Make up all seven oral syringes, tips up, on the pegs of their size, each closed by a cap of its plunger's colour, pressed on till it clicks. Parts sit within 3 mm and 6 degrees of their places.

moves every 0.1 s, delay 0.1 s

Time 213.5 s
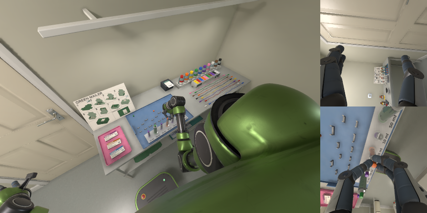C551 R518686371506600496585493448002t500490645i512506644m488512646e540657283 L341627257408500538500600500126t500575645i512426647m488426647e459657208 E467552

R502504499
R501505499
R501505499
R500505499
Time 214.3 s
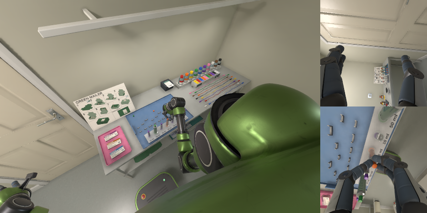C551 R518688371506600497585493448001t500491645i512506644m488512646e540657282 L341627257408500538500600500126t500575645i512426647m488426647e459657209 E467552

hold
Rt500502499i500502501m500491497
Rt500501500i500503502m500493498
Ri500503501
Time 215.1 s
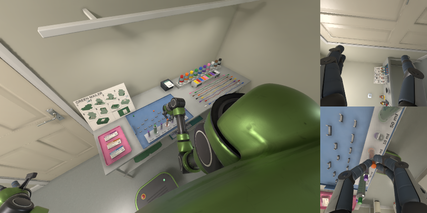C551 R518690371506600496585493448004t500488646i512508645m488511646e540658282 L341627257408500538500600500126t500575645i512426647m488426647e459657208 E467552

Rt500497500i500502500m500503500
Rt500496500i500504500m500503500
Rt500496499i500504500m500504500
Rt500497500i500505501m500502500
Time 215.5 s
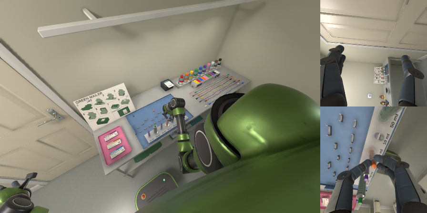C551 R518690371506600496585493448009t500486646i512510645m488515647e540658281 L341627257408500538500600500126t500575645i512426647m488426647e459657208 E467552

Rt500498500i500505501
hold
hold
R501496499
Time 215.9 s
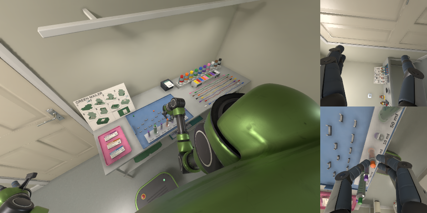C551 R518690371506600496585493448016t500483646i512515646m488517647e540658281 L341627257408500538500600500126t500575645i512426647m488426647e459657208 E467552

R501491499
R501486498
R502486497i500501501
R504488494
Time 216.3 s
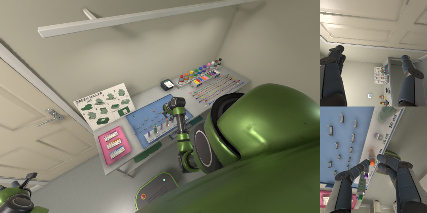C551 R518687370506600496585493448016t500483646i512516646m488517647e540657282 L341627257408500538500600500126t500575645i512426647m488426647e459657208 E467552

R507493490
R508498489
R507502491
R505505495
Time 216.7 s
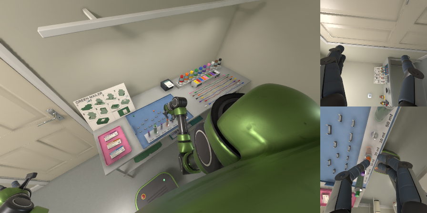C551 R520685368506600497585493448017t500483646i512517647m488517647e540658280 L341627257408500538500600500126t500575645i512426647m488426647e459657208 E467552

R502509497
R500511499
R499513500
R499514500t500497501
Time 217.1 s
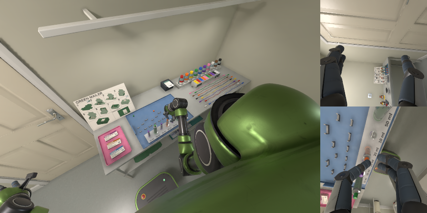C551 R520686368506600497585494448013t500486644i512517647m488517647e540658279 L341627257408500538500600500126t500575645i512426647m488426647e459657209 E467552

R500514499t500494502
R500513499t500492504
Rt500489505
Rt500487506
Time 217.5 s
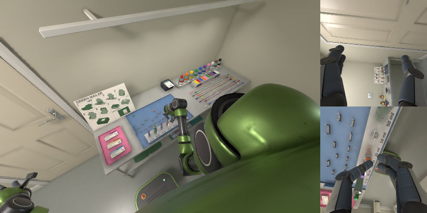C551 R520687369505600498585495448009t500490642i512517647m488517647e540658280 L341628258408500538500600500126t500575645i512426647m488426647e459657209 E467552

R502512498t500485506
Rt500484507
Rt500482507
Rt500481507
R501515499t500480507
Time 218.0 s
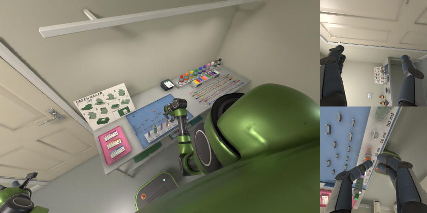C551 R520687369505600498585495448011t500489643i512517647m488517647e540658280 L341628258408500538500600500126t500575645i512426647m488426647e459657209 E467552

R501517499t500479507
Rt500478508
Rt500476508
Rt500475508
Rt500474507
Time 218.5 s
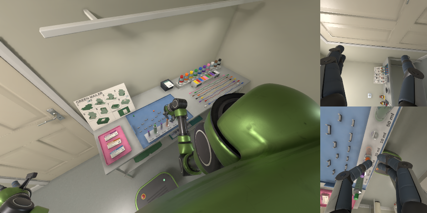C551 R520687369505600499585495448011t500488643i512517647m488517647e540658281 L341627258408500538500600500126t500575645i512426647m488426647e458657210 E467552

Rt500473507
hold
Rt500473507
Rt500472506
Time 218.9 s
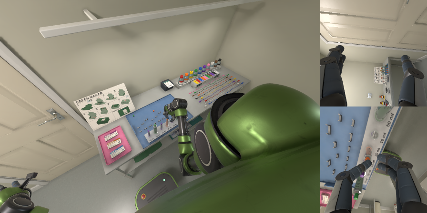C551 R520687369505600499585495448013t500487644i512517647m488517647e540658280 L341627258408500538500600500126t500575645i512426647m488426647e458657210 E467552

R501510500498501498500t500471506
R502497502498504498500
R509487510498507499500t500472505
R518483522498510499500t500475504
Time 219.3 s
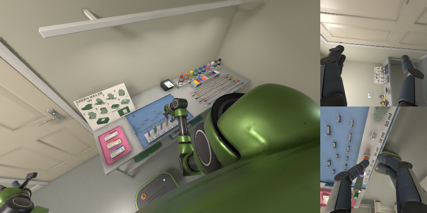C551 R520686369505600498584495446025t500474648i512517647m488517647e540658280 L340627258408500538500600500126t500575645i512426647m488426647e458657210 E467552

R530482533499512499500t500504499
R538485539500512499500t500519497
R544489542500512500500t500521496
R546493544500512500500t500514497
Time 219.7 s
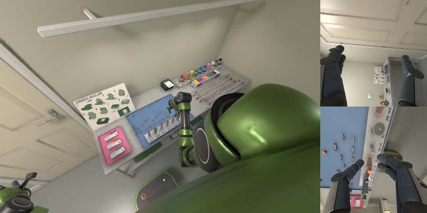C551 R530681378505600496576493436027t500472648i512517647m488517647e541657288 L341627257408500539500600500126t500575645i512426647m488426647e459657208 E467552

R547497547500512500500
R546501547501512499500
R546506547501512499500
R545512545501512499500
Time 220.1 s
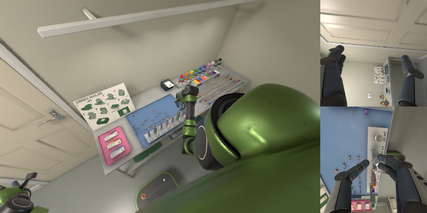C551 R545680394504600495567493426018t500482646i512517647m488517647e544653302 L341627257408500539500600500126t500575645i512426647m488426647e458657208 E467552

R543520542501512500500
R539530538501512500500
R532541532501512500500
R525551525501512499500
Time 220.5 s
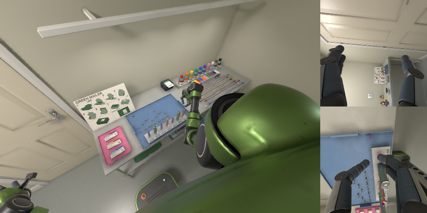C551 R559688408503600494556493417018t500482646i512517647m488517647e549648313 L341627257408500539500600500126t500575645i512426647m488426647e458657208 E467552

R517554517501512499500
R510552510501512499500
R505543504501510500500
R501530500
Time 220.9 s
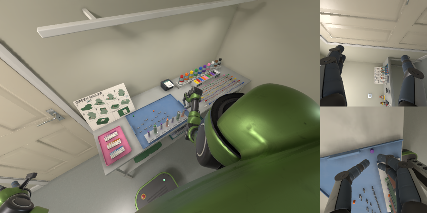C551 R565705414503600493544493410018t500482646i512517647m488517647e551646318 L341627257408500539500600500126t500575645i512426647m488426647e458657208 E467552

R500517499501503500500
hold
R499503498
hold
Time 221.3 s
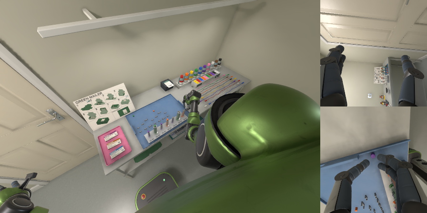C551 R565711415502600494540493409018t500482646i512517647m488517647e551646318 L341627257408500538500600500126t500575645i512426647m488426647e458657208 E467552

hold
R500499499
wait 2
R500501499
R500504499
R500508499
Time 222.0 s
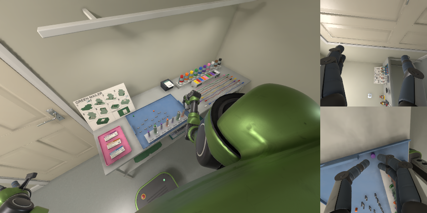C551 R565711414503600494540493409018t500482646i512517647m488517647e551646318 L341627257408500538500600500126t500575645i512426647m488426647e458657208 E467552

R500511499
R500512499
R500512500
R500509499
